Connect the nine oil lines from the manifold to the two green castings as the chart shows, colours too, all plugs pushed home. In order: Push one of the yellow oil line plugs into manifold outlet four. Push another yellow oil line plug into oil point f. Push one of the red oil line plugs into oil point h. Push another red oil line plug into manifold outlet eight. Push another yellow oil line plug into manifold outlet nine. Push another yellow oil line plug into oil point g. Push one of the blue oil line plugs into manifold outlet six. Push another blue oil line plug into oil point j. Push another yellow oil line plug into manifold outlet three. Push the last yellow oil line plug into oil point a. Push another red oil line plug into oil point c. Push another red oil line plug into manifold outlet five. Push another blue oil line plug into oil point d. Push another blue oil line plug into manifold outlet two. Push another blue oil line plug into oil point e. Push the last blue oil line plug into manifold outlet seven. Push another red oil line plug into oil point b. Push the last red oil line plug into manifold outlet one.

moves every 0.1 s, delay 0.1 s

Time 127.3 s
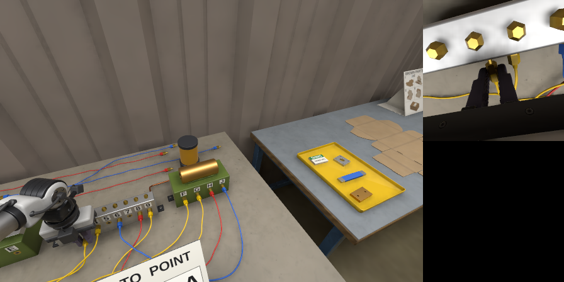C537 R411645317499600501593500536014e410564229

R496500509
R496500509
R496500511
R496500512
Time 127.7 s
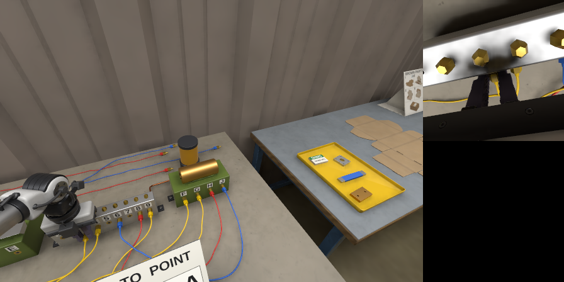C537 R409645320500600500593500536014e409565233

hold
R498500505
R499500502
R501500498
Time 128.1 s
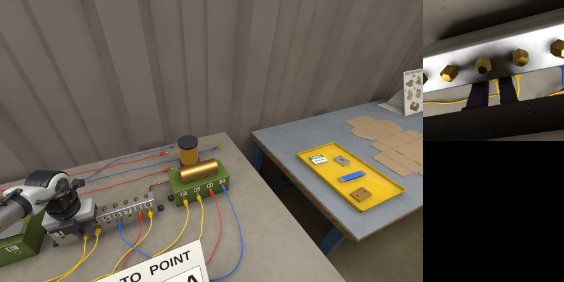C537 R409645321499600500593501536014e409565233

hold
hold
hold
R501500500500500499510
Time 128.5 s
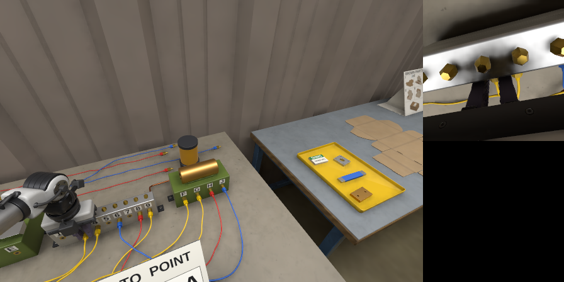C537 R409645320499600501593501536014e409565232

R501500500500500499508
hold
hold
hold
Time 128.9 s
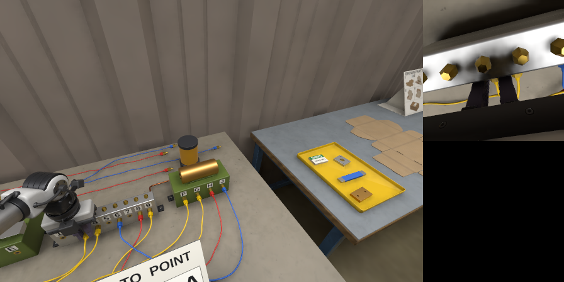C537 R409645321500600501593500536022e409565232

hold
R499498500
R499489500e502490500
R500477499
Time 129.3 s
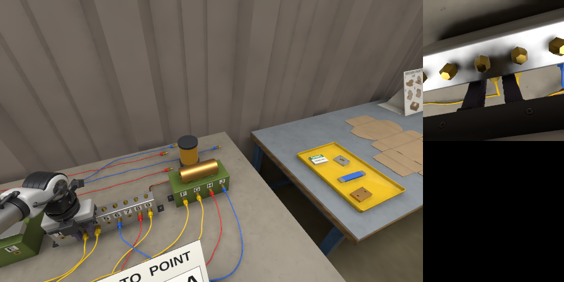C537 R409643321500600501593500536022e409563232

R501465498
R501456497
R502453496e507476494
R502454496e508475494
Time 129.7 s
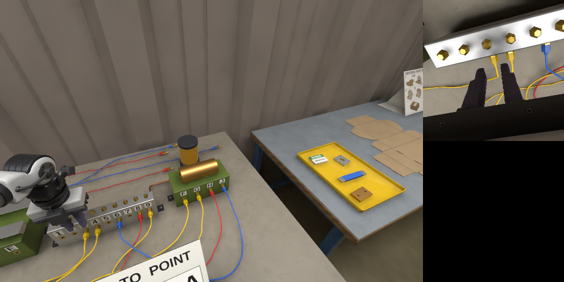C537 R409625319499600502593500536022e412555229

R501464497
R501476498
R501489499
R500497500
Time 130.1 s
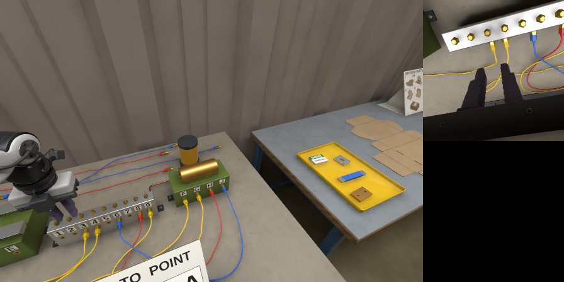C537 R410613318499600502593500536022e414549227

hold
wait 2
B500502500
B501506500
B502510500
